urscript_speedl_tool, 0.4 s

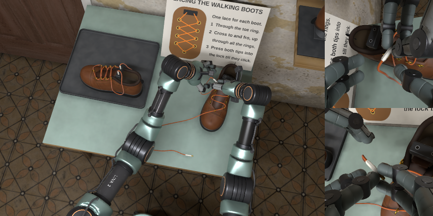R 227 1181 557, -37 77 52, 93 34 15, 0, tips 0 -7 145, 12 6 147, -12 3 144. L 194 1176 586, 61 76 23, -15 39 -91, 36, tips 0 27 145, 12 -26 146, -12 -26 146. Base. Camera 2144, 1 93 36, 100 -1 0

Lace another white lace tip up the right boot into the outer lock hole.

speedl(in_tool([0.000, -0.001, 0.000, 0.00, 0.00, 0.00]), a=5) # right
rq_move(255) # right
set_thumb([0.000, 0.000, 0.000]) # right
set_index([0.000, 0.000, 0.000]) # right
set_middle([0.000, 0.000, 0.000]) # right
speedl(in_tool([-0.002, -0.002, 0.000, 0.00, 0.00, 0.00]), a=5) # left
rq_move(182) # left
set_thumb([0.000, 0.000, 0.000]) # left
set_index([0.000, 0.000, 0.000]) # left
set_middle([0.000, 0.000, 0.000]) # left
set_base([0.000, 0.000, 0.000])
